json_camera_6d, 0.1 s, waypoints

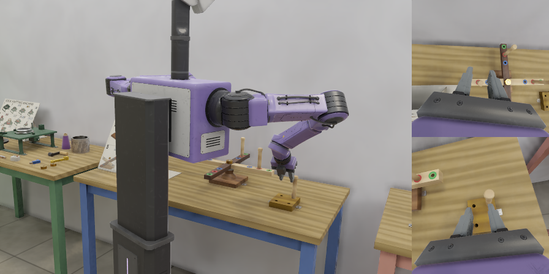R 344 172 1618, 27 68 68, 87 13 -48, 35. L -17 -119 1957, 34 71 62, 78 15 -61, 36. Base. Camera 636, 3 -98 -22
{"right": {"position": [0.344, 0.172, 1.618], "rotation": [0.412, -0.724, 0.553, 0.870, 0.131, -0.476], "gripper": 0.035}, "left": {"position": [-0.017, -0.119, 1.957], "rotation": [0.525, -0.688, 0.501, 0.781, 0.154, -0.606], "gripper": 0.036}, "base": [0.000, 0.000, 0.000]}

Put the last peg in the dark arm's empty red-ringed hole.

{"right": {"position": [0.363, 0.204, 1.615], "rotation": [0.417, -0.717, 0.559, 0.869, 0.133, -0.478], "gripper": 0.035}, "left": {"position": [-0.018, -0.118, 1.958], "rotation": [0.518, -0.690, 0.507, 0.785, 0.147, -0.601], "gripper": 0.036}, "base": [0.000, 0.000, 0.000]}
